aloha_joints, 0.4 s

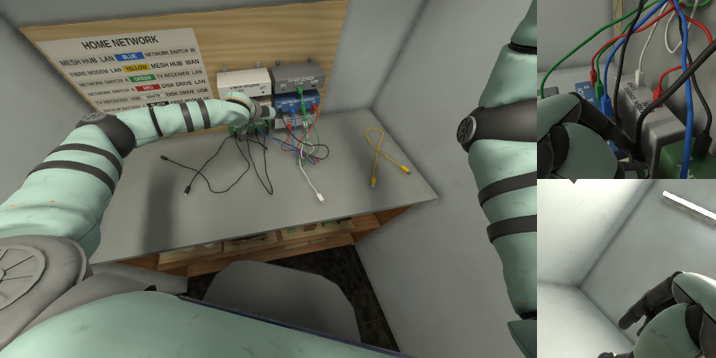R joints 91 24 3 87 105 -30 -57, 475 -47 812, 60 71 36, -62 13 77, 16, tips 13 20 104, 12 60 105, 6 36 63. L joints 71 50 -70 87 48 -41 4, 661 149 148, 66 28 -70, -39 92 0, 1, tips 12 -31 105, 13 -52 105, 6 -37 56. Torso joints 266. Base. Head 12 51. Camera 120 16 580, 53 13 -84, 20 -98 -2
[1.234, 0.869, -1.225, 1.516, 0.839, -0.718, 0.064, 0.01, 0.012, -0.031, 0.105, 0.013, -0.052, 0.105, 0.006, -0.037, 0.056, 1.582, 0.415, 0.050, 1.516, 1.827, -0.529, -1.001, 0.20, 0.013, 0.020, 0.104, 0.012, 0.060, 0.105, 0.006, 0.036, 0.063, 0.266, 0.000, 0.000, 0.000, 0.204, 0.890]

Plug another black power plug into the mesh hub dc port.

[1.246, 0.861, -1.233, 1.484, 0.857, -0.696, 0.036, 0.00, 0.013, -0.036, 0.103, 0.013, -0.047, 0.104, 0.006, -0.037, 0.055, 1.582, 0.415, 0.051, 1.516, 1.828, -0.529, -1.001, 0.20, 0.014, 0.019, 0.104, 0.012, 0.060, 0.105, 0.006, 0.037, 0.062, 0.266, 0.000, 0.000, 0.000, 0.204, 0.890]
